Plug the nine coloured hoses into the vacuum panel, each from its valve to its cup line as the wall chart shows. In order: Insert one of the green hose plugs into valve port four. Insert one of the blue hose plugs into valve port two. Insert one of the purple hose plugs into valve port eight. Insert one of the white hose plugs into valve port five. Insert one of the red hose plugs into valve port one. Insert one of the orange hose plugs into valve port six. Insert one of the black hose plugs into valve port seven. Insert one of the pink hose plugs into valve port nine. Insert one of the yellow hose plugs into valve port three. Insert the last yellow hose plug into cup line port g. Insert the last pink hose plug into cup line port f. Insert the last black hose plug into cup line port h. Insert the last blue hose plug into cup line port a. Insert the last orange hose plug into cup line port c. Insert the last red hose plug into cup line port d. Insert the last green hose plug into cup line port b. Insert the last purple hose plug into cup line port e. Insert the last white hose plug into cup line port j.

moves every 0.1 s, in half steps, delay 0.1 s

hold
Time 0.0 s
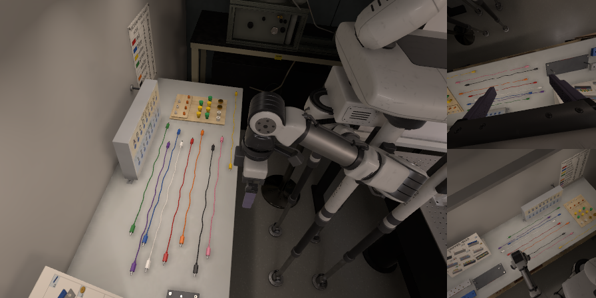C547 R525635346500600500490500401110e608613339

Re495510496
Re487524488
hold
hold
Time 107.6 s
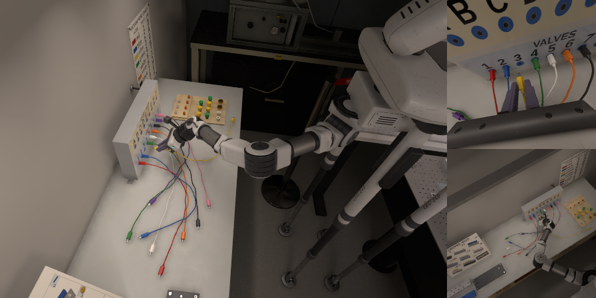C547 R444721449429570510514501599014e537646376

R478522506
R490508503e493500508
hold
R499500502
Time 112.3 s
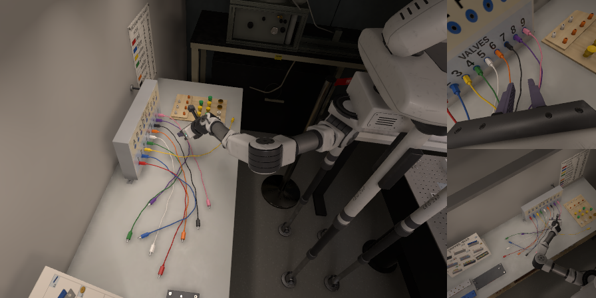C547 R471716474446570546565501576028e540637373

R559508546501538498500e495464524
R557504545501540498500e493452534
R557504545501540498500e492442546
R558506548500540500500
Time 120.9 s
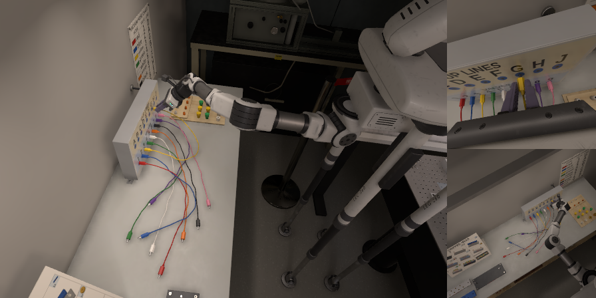C547 R440698490429570507510500600014e528633412

R475500503
R477500504
R480500502
hold
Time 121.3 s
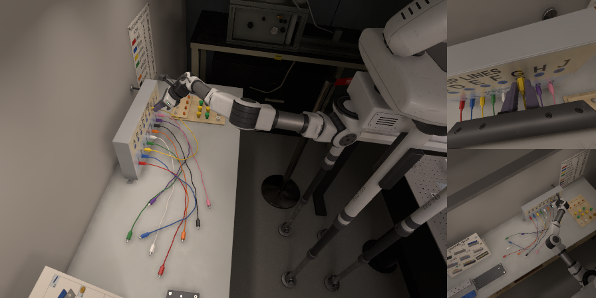C547 R438698490430571506510500600014e527634414

R486500503
R493500501
R502500501
R504500500501500503500
hold
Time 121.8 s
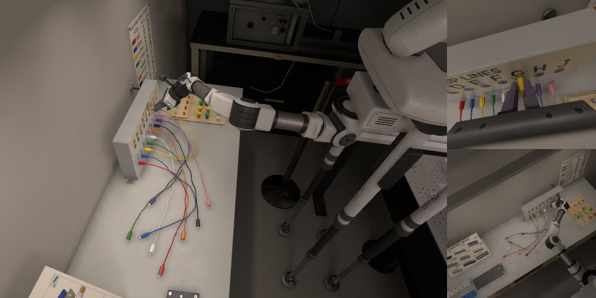C547 R438698490429570507510500600014e527634413

hold
R502500501500500500510
hold
hold
hold
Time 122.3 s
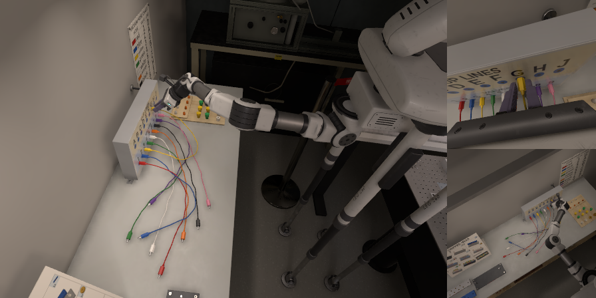C547 R438698490429570507510500600024e527634413

R503496497
R516482493
R532464485500498500505
R550464462500488500500e514452465
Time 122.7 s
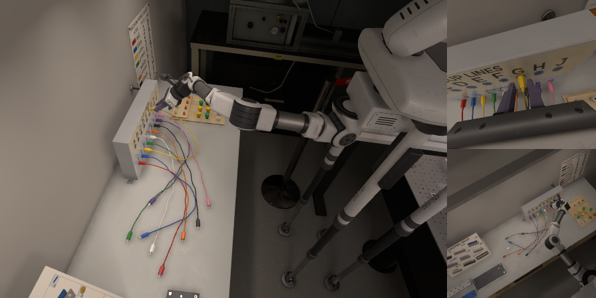C547 R440695490429570507509500600029e528632412

R561478441500476500500
R559500429500466500500
R552516426501462498500
R545524428501460498500
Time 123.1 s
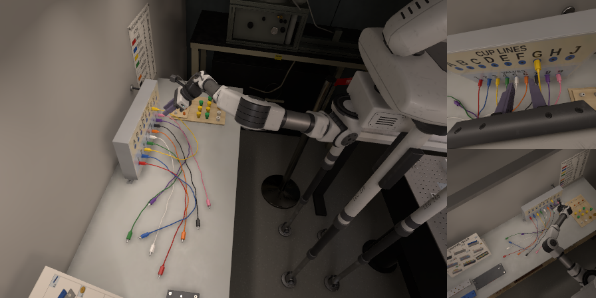C547 R452692477429570494492500600029e531624404

R541524431500460500500
R539524436498460499500
R538524438498462499500
R538522440498462499500
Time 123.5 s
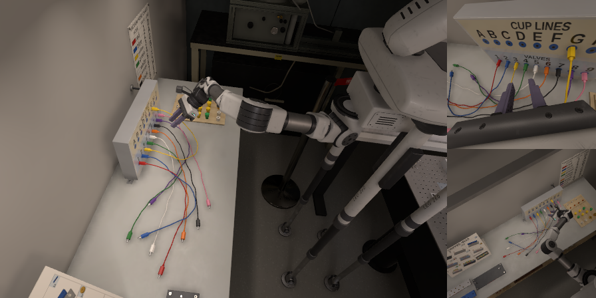C547 R460697464433570475465500594029e532624400

R537522442500460500500e501502498
R534520445500460500500
R534520445500460500500
R534520445500462500500
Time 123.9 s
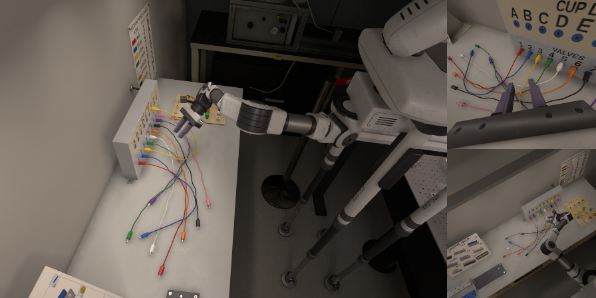C547 R468701452443570458440500580029e532624399

R535520445501462498500
R535520447499462497500
R533520446498460499500
R534520445500460500500
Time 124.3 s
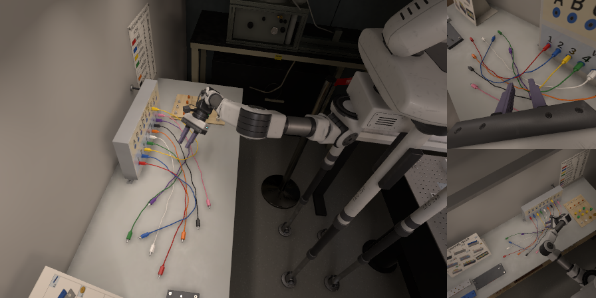C547 R476706439459571442419500558029e532628396

R534520443500462500500
R535520441500462500500
R535520441500462500500
R536522439500462500500
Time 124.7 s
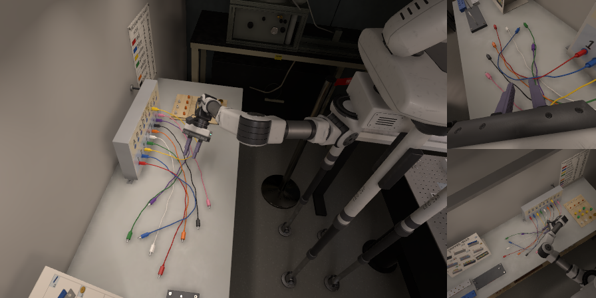C547 R482709428474571434407499537029e532630393

R538524438498462499500
R540524434498460499500e510508470
R541524431500462500500e514490471
R546526424500462500500e520486463
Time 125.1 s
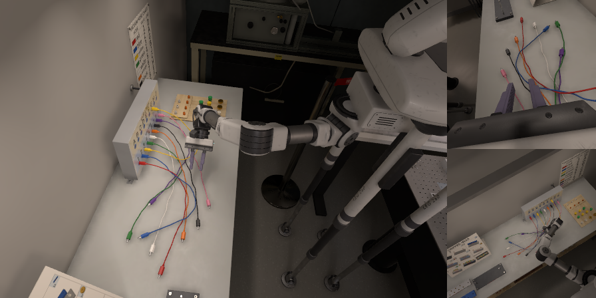C547 R490714415493570429400500510029e534634386

R551530417500464500500
R551536417501474498500
R546542426501484498500
R532544448
